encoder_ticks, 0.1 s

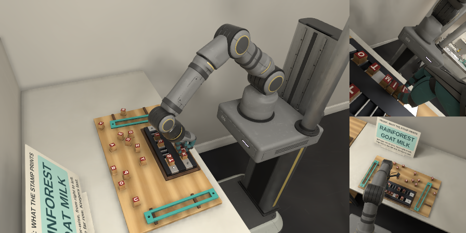R joints -4 42 10 90 -2 83 -163, 408 62 57, 5 -8 -100, -100 2 -5, 6, tips 14 26 105, 14 51 105, 6 38 53. Torso joints 581. Base. Camera 732 646 754, -34 -70 -63, -92 40 5
2005,2522,2160,3071,2022,2995,192,6,14,26,105,14,51,105,6,38,53,581,0,0,2048

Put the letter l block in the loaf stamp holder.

2044,2561,2172,3030,2048,3033,132,0,14,32,103,14,46,103,6,38,53,581,0,0,2048
